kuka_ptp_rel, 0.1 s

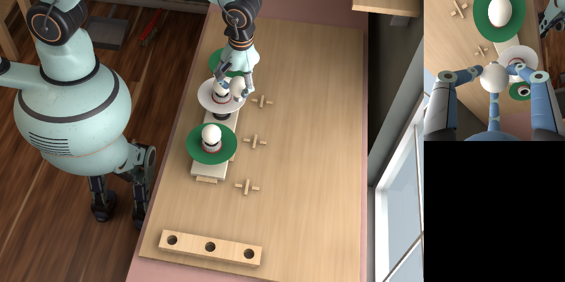R joints 94 27 105 10 49 -138, -39 -486 237, 0 -1 -100, 79 62 -1, 48, tips 0 -31 146, 28 16 146, -28 16 146. Torso joints 283. Base. Camera -900 -620 1187, 57 14 -81, 23 -97 -1

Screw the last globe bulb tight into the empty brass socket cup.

PTP_REL {A1 -2.88, A2 -1.65, A3 0.47, A4 -0.43, A5 0.93, A6 -2.90}
GRIP(32.6)
